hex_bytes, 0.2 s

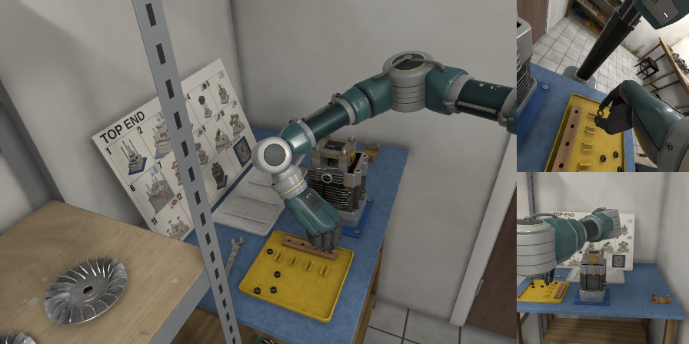R 77 567 541, 2 100 0, 76 -1 -65, 6, tips 15 32 124, 15 62 126, 7 44 73, -10 41 65, -21 39 58. Base. Camera 1443, -6 57 82, 99 10 0

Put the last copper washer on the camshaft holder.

9077155E27F87F9B9EF88800800800800800800800800800800800800800800800800800800
